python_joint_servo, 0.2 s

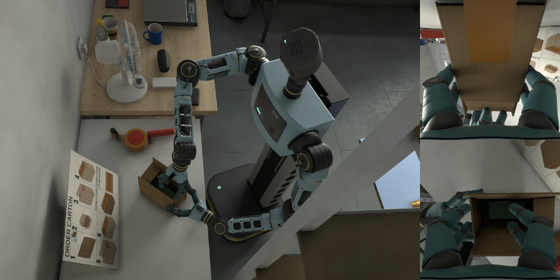R joints 88 11 -106 84 75 -59 137, 522 50 176, 29 18 -94, 54 -84 0, 63, tips 19 -40 131, 19 39 131, -19 40 131, -19 -41 131. L joints 5 25 -31 75 145 -40 143, 500 68 96, 56 -83 0, 83 56 0, 105, tips 19 60 131, 19 -61 131, -19 -62 131, -19 61 131. Torso joints 759. Base. Camera 720 565 1489, -28 -44 -85, -92 39 10
right.servo_j([1.543, 0.192, -1.858, 1.466, 1.306, -1.023, 2.383])
right.gripper.move(0.063)
right.move_thumb(0.019, -0.040, 0.131)
right.move_index(0.019, 0.039, 0.131)
right.move_middle(-0.019, 0.040, 0.131)
right.move_ring(-0.019, -0.041, 0.131)
left.servo_j([0.088, 0.436, -0.547, 1.301, 2.536, -0.696, 2.503])
left.gripper.move(0.105)
left.move_thumb(0.019, 0.060, 0.131)
left.move_index(0.019, -0.061, 0.131)
left.move_middle(-0.019, -0.062, 0.131)
left.move_ring(-0.019, 0.061, 0.131)
torso.move(0.759)
base.move(0.000, 0.000, 0.000)

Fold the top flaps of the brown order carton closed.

right.servo_j([1.516, 0.236, -1.867, 1.440, 1.305, -0.990, 2.321])
right.gripper.move(0.062)
right.move_thumb(0.019, -0.039, 0.131)
right.move_ring(-0.019, -0.039, 0.131)
left.servo_j([0.088, 0.436, -0.547, 1.301, 2.537, -0.695, 2.504])
left.gripper.move(0.090)
left.move_thumb(0.019, 0.046, 0.134)
left.move_index(0.019, -0.037, 0.135)
left.move_middle(-0.019, -0.045, 0.135)
left.move_ring(-0.019, 0.046, 0.134)
